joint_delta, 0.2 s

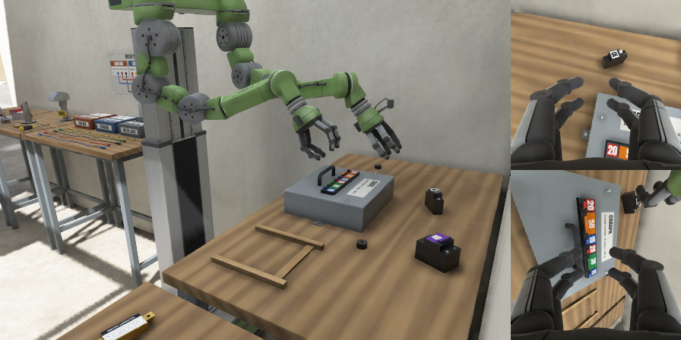R joints -21 -17 71 58 13 -90 47, 609 -51 170, 62 0 -78, 78 0 62, 40, tips 19 -28 147, 18 28 146, -18 28 147, -18 -28 146. L joints -14 27 41 32 6 -77 138, 765 93 156, 61 11 -78, 18 -98 0, 36, tips 19 26 147, 18 -26 147, -18 -27 146, -18 26 147. Torso joints 810. Base. Camera 1076 -1060 485, -56 76 -32, 81 58 -4

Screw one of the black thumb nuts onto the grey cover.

R502508497493502500499499t500499499i500499500m500499500r500499500 L501509491493499505499499t500500500i500500500m500500500r500501500 B530499500
